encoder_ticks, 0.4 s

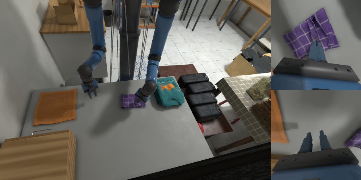R joints 2 -7 118 5 -105 -36, 408 -207 81, 11 8 -99, -59 81 0, 26. L joints -8 -2 105 15 -108 -18, 388 120 42, -13 -22 -97, 48 84 -26, 2. Torso joints 703. Base. Camera 921 42 900, -59 5 -81, -6 99 10
2069,1970,3392,2106,855,1635,26,1959,2022,3246,2214,816,1843,2,703,0,0,2048

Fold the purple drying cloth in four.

2069,1970,3392,2106,855,1635,27,2044,2057,3165,2276,806,1768,3,703,0,0,2048
